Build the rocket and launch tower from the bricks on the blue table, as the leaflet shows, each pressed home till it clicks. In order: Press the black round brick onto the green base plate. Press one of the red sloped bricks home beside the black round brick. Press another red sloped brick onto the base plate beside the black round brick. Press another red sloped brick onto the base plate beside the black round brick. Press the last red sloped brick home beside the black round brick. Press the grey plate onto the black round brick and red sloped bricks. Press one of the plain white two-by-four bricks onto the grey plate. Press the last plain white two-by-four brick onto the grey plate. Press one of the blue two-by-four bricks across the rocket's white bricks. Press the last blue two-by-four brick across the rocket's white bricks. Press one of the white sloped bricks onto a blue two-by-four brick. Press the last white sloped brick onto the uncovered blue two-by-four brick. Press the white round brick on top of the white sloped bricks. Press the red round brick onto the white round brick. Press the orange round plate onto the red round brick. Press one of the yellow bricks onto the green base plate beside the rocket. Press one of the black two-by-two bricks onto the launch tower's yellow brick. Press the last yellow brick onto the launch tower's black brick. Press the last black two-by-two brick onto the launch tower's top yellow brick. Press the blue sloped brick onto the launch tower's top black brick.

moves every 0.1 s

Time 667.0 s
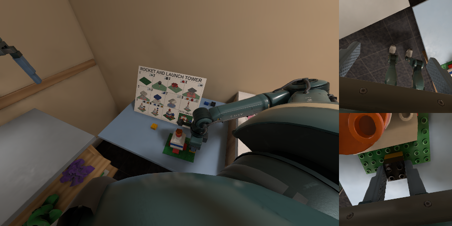C546 R532632321502600501530499595030e601551320 L390545319499600500586500550110e389511247 E470546

R500502499
R500501499
hold
hold
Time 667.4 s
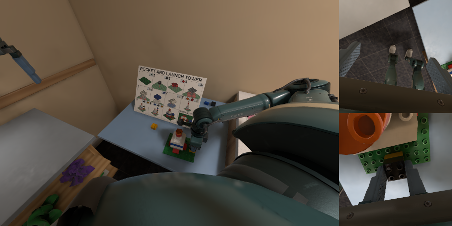C546 R532632321502600500530499595030e601551319 L390545319499600500586500550110e389511247 E470546

hold
R500501500500500500514
R500501500500500500512
hold
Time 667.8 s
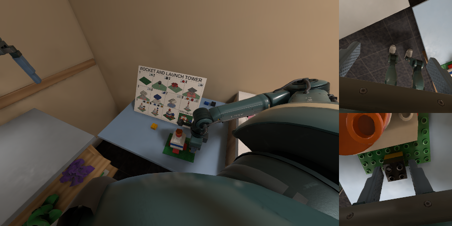C546 R532632321502600501530499595042e601551319 L390545319499600500586500550110e389511246 E470546

hold
R500498500
R500489500
R500476500
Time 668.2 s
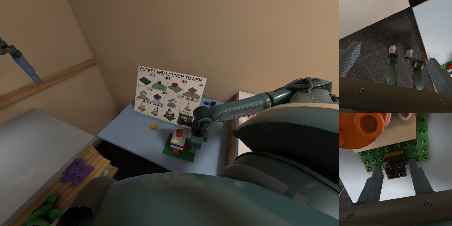C546 R532630321502600500531499595042e601551319 L390545319499600500587500550110e389511246 E470546

R500462500
R500453501
R496446504
R491443507500500500504
